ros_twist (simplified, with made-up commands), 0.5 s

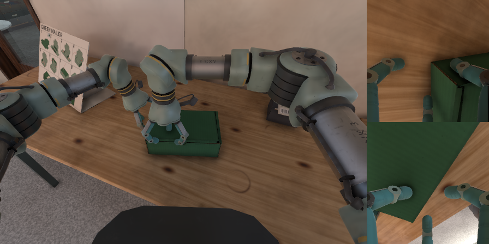R 467 66 94, -4 0 -100, -100 4 4, 57, tips 0 -36 138, 32 19 138, -33 18 138. L 609 155 33, 3 -34 -94, 46 -83 32, 84, tips 0 49 147, 44 -25 147, -44 -25 147. Base. Head 2 45. Camera 109 4 522, 71 2 -71, 3 -100 0

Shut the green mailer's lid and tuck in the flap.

right_twist: {linear: {x: -0.003, y: 0.001, z: -0.033}, angular: {x: 0.00, y: 0.03, z: 0.00}}
right_gripper: {position: 0.057}
right_thumb: {thumb_x: 0.000, thumb_y: -0.003, thumb_z: 0.000}
right_index: {index_x: 0.000, index_y: 0.000, index_z: 0.000}
right_middle: {middle_x: 0.002, middle_y: 0.000, middle_z: 0.000}
left_twist: {linear: {x: 0.000, y: 0.000, z: 0.000}, angular: {x: 0.00, y: 0.00, z: 0.00}}
left_gripper: {position: 0.084}
left_thumb: {thumb_x: 0.000, thumb_y: 0.002, thumb_z: 0.000}
left_index: {index_x: 0.000, index_y: 0.000, index_z: 0.000}
left_middle: {middle_x: 0.000, middle_y: 0.000, middle_z: 0.000}
cmd_vel: {linear: {x: 0.000, y: 0.000}, angular: {z: 0.000}}
head: {pan: 0.00, tilt: 0.00}
